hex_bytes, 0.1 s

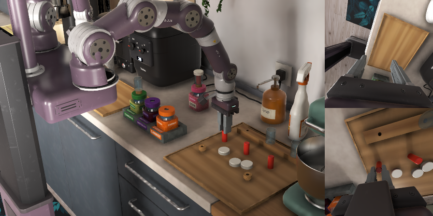R 184 853 1485, 1 100 0, 53 -1 -85, 18. L -337 735 1848, -1 100 -1, 70 1 71, 69. Base. Camera 914, -2 46 89, 100 5 0

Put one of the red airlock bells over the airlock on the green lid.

7F77E37AC8007FE7E3D6480080080080080080043C800800800
